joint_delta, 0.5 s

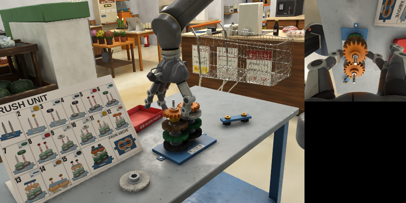R joints -43 24 -7 103 -13 62 6, 480 325 957, 0 0 -100, 98 21 0, 69, tips 0 -47 176, 30 105 172, 0 45 178, -30 103 173. Torso joints 719. Base. Camera -225 771 1306, 83 -43 -35, -49 -87 -9

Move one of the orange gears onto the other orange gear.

R513444499471458600440486t500516497i500492504m500476495r500491504 B500500500
